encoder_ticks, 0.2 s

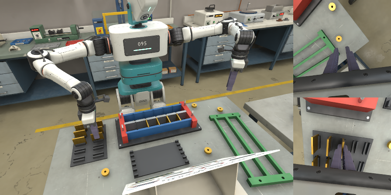R joints 98 59 -108 104 -89 78 -47, 450 -312 867, 0 0 -100, 100 0 0, 5. L joints 126 74 -119 105 100 -94 85, 409 410 983, 0 0 -100, -84 55 0, 23. Torso joints 344. Base. Camera 1024 -175 1464, -79 17 -59, 24 97 -4
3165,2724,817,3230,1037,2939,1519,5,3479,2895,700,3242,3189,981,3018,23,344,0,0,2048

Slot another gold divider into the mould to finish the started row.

3193,2726,836,3236,1060,2978,1514,0,3479,2895,700,3243,3188,981,3018,23,344,0,0,2048
